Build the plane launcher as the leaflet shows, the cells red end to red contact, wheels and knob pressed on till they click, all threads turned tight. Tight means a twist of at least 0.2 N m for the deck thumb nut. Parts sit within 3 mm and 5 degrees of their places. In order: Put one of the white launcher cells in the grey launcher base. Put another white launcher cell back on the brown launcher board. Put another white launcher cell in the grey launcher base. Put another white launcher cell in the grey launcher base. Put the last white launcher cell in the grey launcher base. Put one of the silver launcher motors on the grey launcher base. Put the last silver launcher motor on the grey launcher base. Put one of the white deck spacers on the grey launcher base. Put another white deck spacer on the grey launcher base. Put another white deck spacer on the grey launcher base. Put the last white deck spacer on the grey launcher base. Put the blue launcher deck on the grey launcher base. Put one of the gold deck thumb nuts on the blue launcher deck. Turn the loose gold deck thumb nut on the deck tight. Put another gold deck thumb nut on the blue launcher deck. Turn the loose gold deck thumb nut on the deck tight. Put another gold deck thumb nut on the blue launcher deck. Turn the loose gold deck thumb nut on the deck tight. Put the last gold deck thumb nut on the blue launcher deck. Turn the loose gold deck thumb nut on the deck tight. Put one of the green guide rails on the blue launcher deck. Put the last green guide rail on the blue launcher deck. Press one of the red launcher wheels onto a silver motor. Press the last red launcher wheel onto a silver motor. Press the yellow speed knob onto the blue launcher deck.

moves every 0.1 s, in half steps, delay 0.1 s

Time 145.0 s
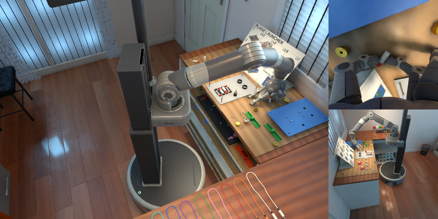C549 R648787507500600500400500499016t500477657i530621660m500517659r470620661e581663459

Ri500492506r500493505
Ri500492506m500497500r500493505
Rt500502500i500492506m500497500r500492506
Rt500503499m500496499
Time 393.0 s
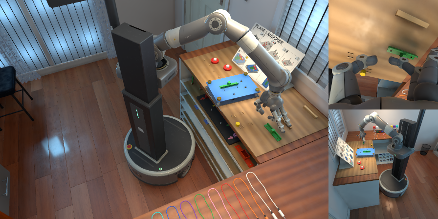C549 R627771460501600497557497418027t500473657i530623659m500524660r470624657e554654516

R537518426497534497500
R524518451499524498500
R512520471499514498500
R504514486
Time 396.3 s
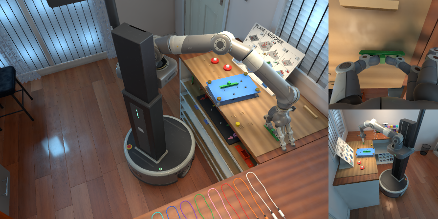C549 R633783445502600496535496407011t500480658i530621660m500514660r470624657e561676506

Rt500502498i500501499m500494496r500495504
Rt500505496i500496503m500490493r500493506
Ri500493506m500490494r500493506
Rt500507497i500492506m500489495r500492506
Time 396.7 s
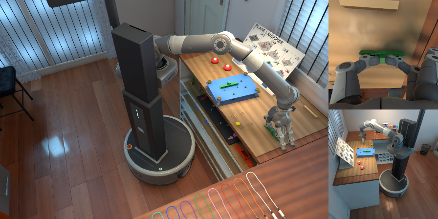C549 R633783445501600496535496407009t500481657i530617664m500513659r470620661e561676506

Ri500495504r500492506
R497492505500496500500i500496503r500492506
R492476515500492500500i500496503r500492505
R480466535500482500500i500497502r500492505
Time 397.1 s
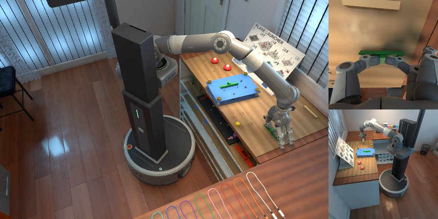C549 R633782446502600496537496407008t500481657i530610669m500513659r470611668e561676506

R465466564500468500500r500492505
R454470584500458500500r500492505e467402544
R448472597498450501500e460402542
R444476601500448503500
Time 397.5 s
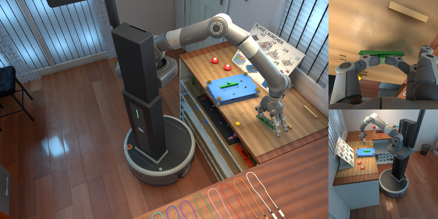C549 R624775461503600496560495420008t500481657i530606672m500513659r470602673e556658514

R445478602501448502500
R447478601501448502500
R445478599500448503500
R444478601500450503500
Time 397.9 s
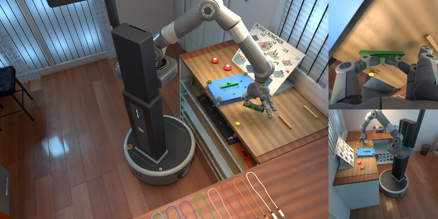C549 R612770483505600497587494451008t500481657i530605672m500513659r470599675e545639523

R445478602501450502500
R447480601503448503500
R447482601501448504500
R450484595500450503500
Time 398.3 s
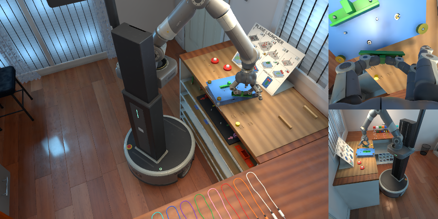C549 R600765506505600499599495489008t500481657i530605672m500513659r470599675e533627530

R455488586501456502500
R464496565501466502500
R477508541501478502500
R488512520501488502500
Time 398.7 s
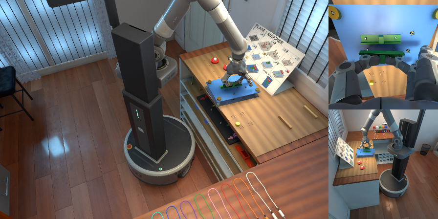C549 R591763523505600500598495520008t500481657i530605672m500513659r470599675e524620535

R497512505
R500508497
R502506496
R502504496
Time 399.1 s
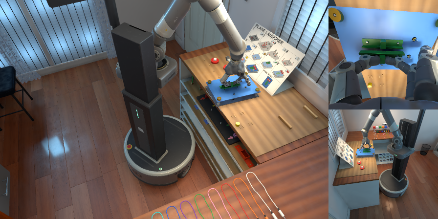C549 R590766524504600501597496524008t500481657i530605672m500513659r470599675e525621535

hold
R500502500
hold
R500500500
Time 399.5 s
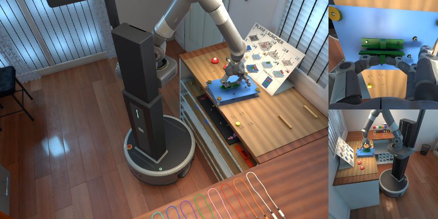C549 R590766524504600501597496523008t500481657i530605672m500513659r470599675e525621535

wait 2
R500508500503498497500
R500518500505498496500
R499520498
R500516500
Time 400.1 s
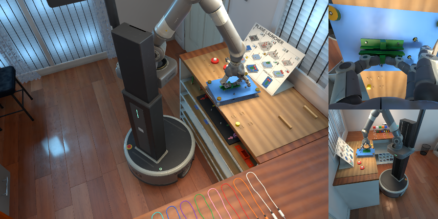C549 R590768524506600502597494524008t500481657i530605672m500513659r470599675e526622534

R500510500
R500506500
hold
hold
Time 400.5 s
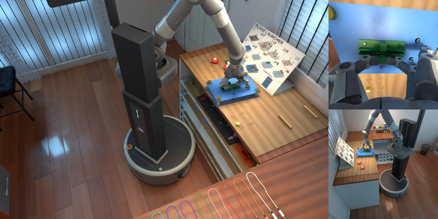C549 R590771524506600503597494524008t500481657i530605672m500513659r470599675e528623533

hold
hold
R500502500t500503499i500501499m500495498
Rt500500501i500501500m500499500
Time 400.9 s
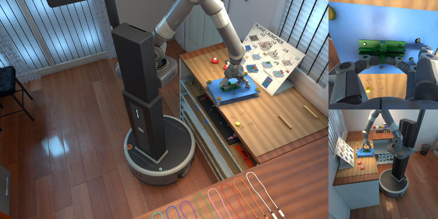C549 R590771524506600503597494524008t500481657i530605672m500513659r470599675e528623533

Rt500498500m500501500
R500496500t500497500i500502499m500503500
R498476501500498500500t500496499m500503499
R501458510500494500500t500492500i500506496m500510500r500507496
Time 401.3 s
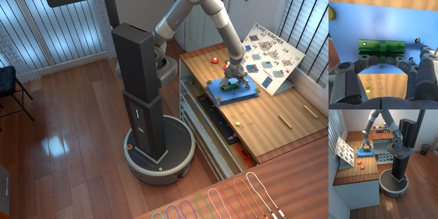C549 R590770524506600503597494524013t500479657i530606672m500515660r470599675e528623533

R505458546498472501500t500492500i500511492m500511500r500514491
R509474584500450503500t500495500i500513490m500509500r500519487
R513492607498438504500t500498501i500513490m500504500r500517487
R512504616497432503500i500509492r500513490
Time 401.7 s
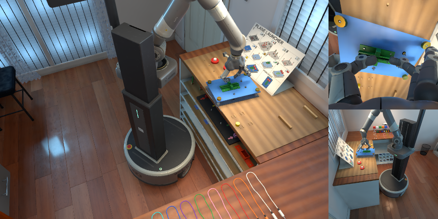C549 R591763537504600504587495549030t500472657i530616664m500525660r470614666e523620536

R513512620497430503500i500506495
R513516620498430501500r500504497
R512520619498430501500i500505496r500502499
R512524616497430500500i500503497
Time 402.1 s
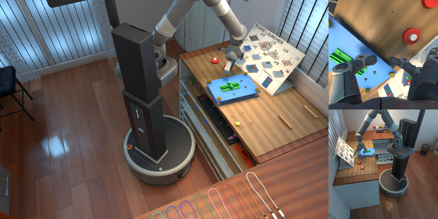C549 R594766564500600502548498588031t500472658i530623659m500526660r470624658e529623544

R513530607499436498500
R511534593499446498500
R509534560500466500500r500501499
R506532532502482499500
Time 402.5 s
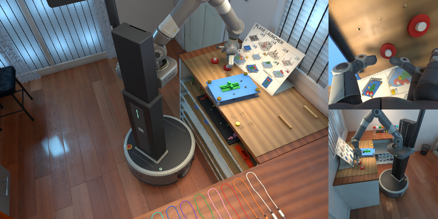C549 R597773586500600500504500600031t500472658i530625657m500526660r470623658e537630552

R505524512r500502498
R504512502
R503504497500500500500
hold
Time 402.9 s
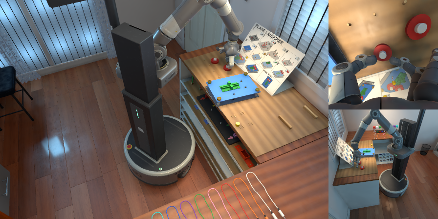C549 R598777588500600500499500600031t500472658i530625657m500526660r470623659e541634555

hold
hold
R498512501500502500500t500498500m500502500
R497522503
R498524501
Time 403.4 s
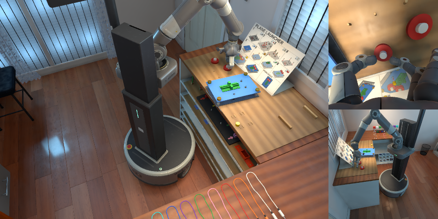C549 R598778588500600500500500600031t500472658i530625657m500526660r470623659e542635555

R500518500
R500514500
R500508500
hold
